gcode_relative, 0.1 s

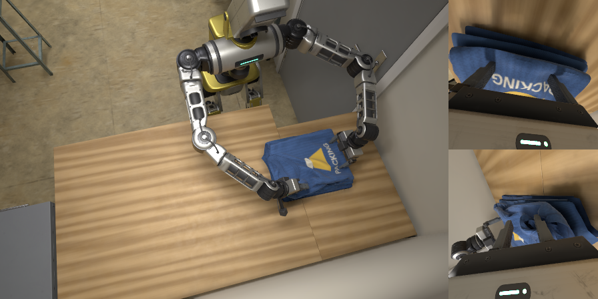R 599 47 91, 10 78 -62, -9 -61 -79, 44. L 514 279 62, -2 -17 -98, 99 -13 0, 109. Base. Camera 748 -375 1223, -34 16 -93, 36 93 3

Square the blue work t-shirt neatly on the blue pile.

T1 G91 G1 X0.5 Y4.8 Z-1.5
